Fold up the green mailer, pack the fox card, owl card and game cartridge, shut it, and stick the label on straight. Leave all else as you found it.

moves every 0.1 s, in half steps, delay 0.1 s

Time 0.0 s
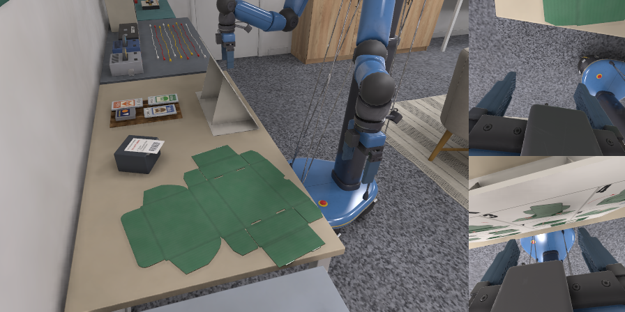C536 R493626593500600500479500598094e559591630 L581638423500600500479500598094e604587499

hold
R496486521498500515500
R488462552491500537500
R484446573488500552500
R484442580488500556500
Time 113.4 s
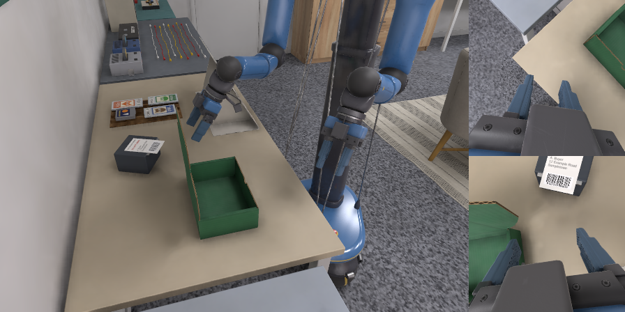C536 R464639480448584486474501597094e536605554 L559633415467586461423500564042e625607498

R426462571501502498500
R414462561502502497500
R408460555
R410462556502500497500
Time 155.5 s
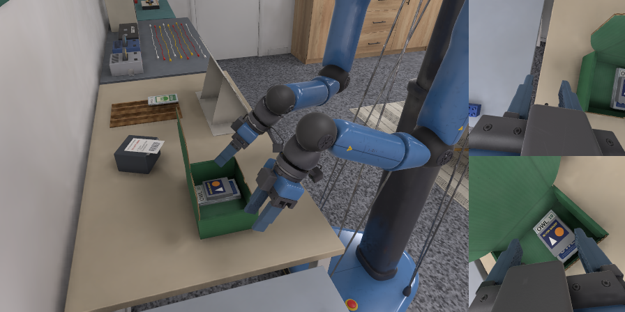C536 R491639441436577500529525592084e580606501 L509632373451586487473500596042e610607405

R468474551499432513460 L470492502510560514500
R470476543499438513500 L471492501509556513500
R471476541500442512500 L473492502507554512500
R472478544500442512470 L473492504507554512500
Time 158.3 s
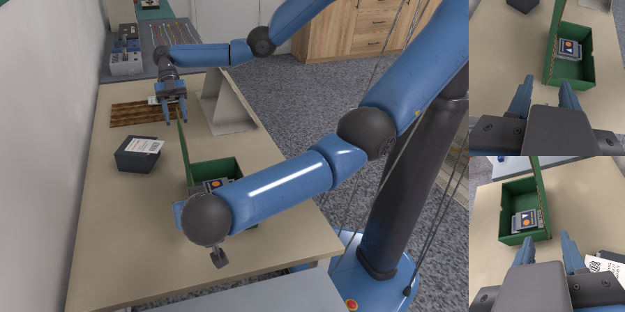C536 R455627471521561424403503476042e522579513 L478626379483562576597497524042e557578373

R511530464 L492530538
R509530463 L492530535
R509528463 L491530537
R510526466500500500460 L493526533500500500460
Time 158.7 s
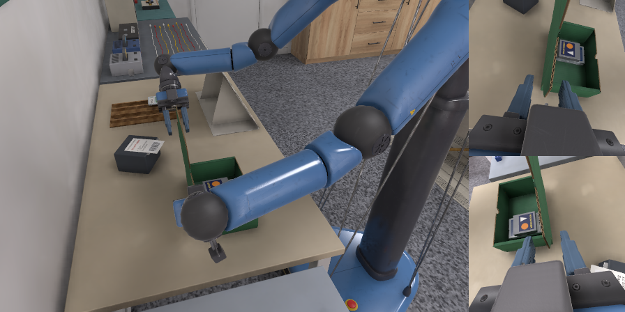C536 R457633463521561424403503476042e523581509 L476632387483562576597497524042e557580377

R506516480500500500460 L498516522500500500460
R503504495500500500460 L500504507500498500460
R500498500500500500466 L500498500500498500463
hold
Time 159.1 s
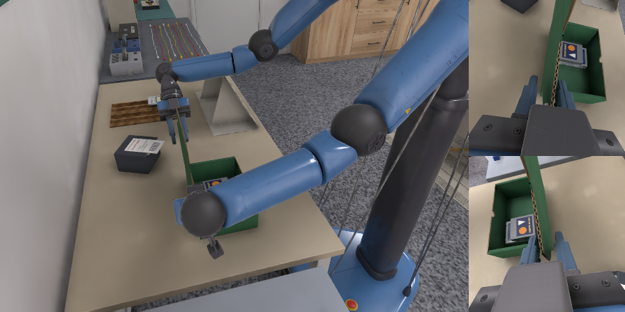C536 R458637458521561424403503475020e524581507 L475636392483562576597497524023e556580379

hold
R502498501500504500500 L500500500500498500500
R504500500502520501500 L503500502500482500500
R509500501503538499500 L510500504500462500500
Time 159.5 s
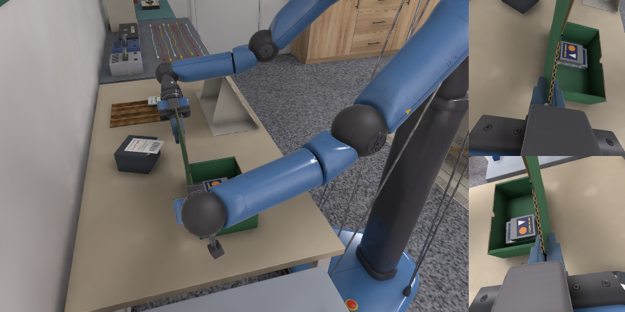C536 R458637458520561424403503477006e524581507 L475636392482562576597497525006e557580379

R515498502503548499500 L515500507498452499500
R516498501503552499500 L515500507499448497500
R512500496502552497500 L509500508498446496500
R510500495502554497500 L506500509498446496500
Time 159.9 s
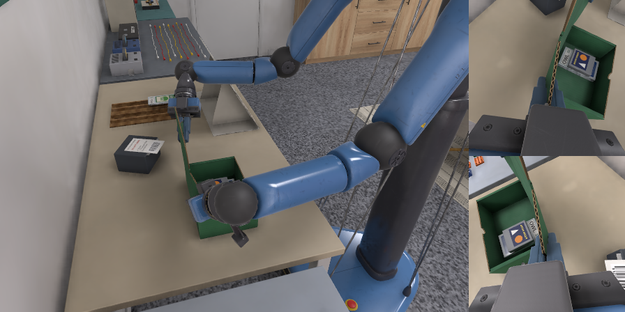C536 R461636459494563422401503510006e544596508 L477636393459563566583496556006e574595387

R509500494504554498500 L505500510498448496500
R510500492504552498500 L507500512497448498500
R510500492503552499500 L506500513497448498500
R510500492503552499500 L506500513497448498500
